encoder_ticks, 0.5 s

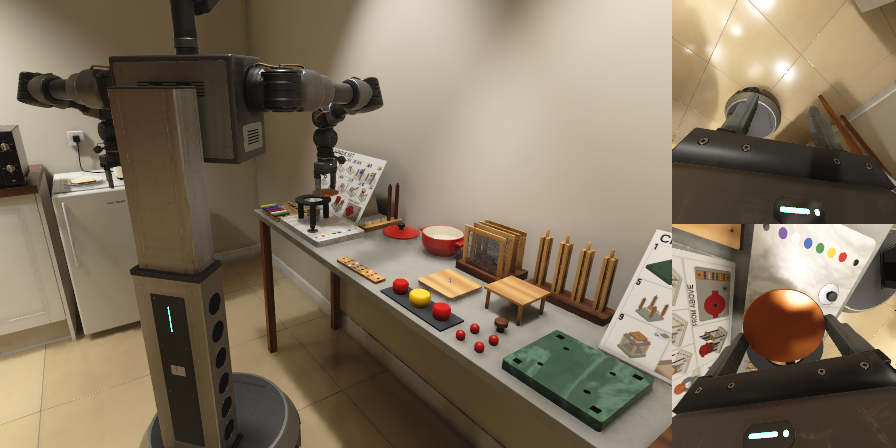R joints 88 30 -110 92 -70 -2 -104, 532 -247 166, -1 0 -100, -97 24 1, 106. L joints 98 85 -118 110 -71 -6 8, 341 559 193, 0 0 -100, 96 -28 0, 68. Torso joints 874. Base. Camera -1002 -681 587, 91 23 -33, 25 -97 0
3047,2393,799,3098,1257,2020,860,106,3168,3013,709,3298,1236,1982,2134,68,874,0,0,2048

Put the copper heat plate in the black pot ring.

3020,2271,801,2958,1265,2041,850,96,3168,3014,709,3301,1235,1981,2136,68,875,0,0,2048
